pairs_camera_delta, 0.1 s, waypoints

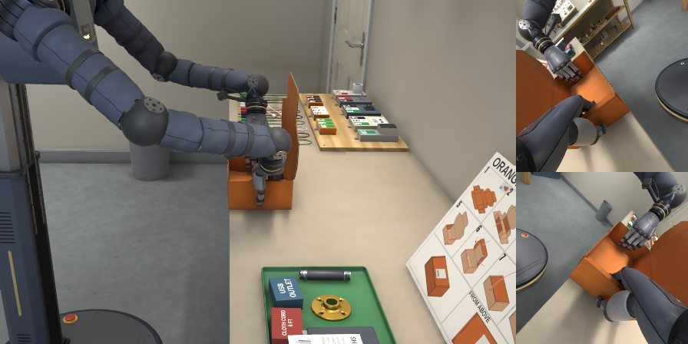R 7 79 1440, -1 93 37, -14 -37 92, 3, tips 18 51 119, 21 69 124, 4 68 123, -12 67 121, -28 70 110. L -22 -34 1681, -2 90 44, -1 -44 90, 3, tips 15 -53 121, 20 -71 125, 4 -71 124, -12 -71 121, -27 -72 109. Base. Camera 1505, 3 -92 -40

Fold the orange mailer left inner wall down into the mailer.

R: position x=+13 y=+3 z=+3 rotation rx=-0.5 ry=+0.0 rz=-0.1 grip=-3 thumb thumb_x=+3 thumb_y=+27 thumb_z=-17 index index_x=-1 index_y=-19 index_z=-6 middle middle_x=+0 middle_y=-7 middle_z=-2 ring ring_x=+1 ring_y=-3 ring_z=-1 little little_x=+0 little_y=+0 little_z=+0 | L: position x=+13 y=+2 z=+2 rotation rx=+0.4 ry=-0.3 rz=-0.1 grip=-3 thumb thumb_x=+5 thumb_y=-29 thumb_z=-20 index index_x=+0 index_y=+18 index_z=-5 middle middle_x=+0 middle_y=+8 middle_z=-2 ring ring_x=+1 ring_y=+5 ring_z=-1 little little_x=+0 little_y=+1 little_z=+0 | base forward=+0 left=+0 turn_left=+0.0
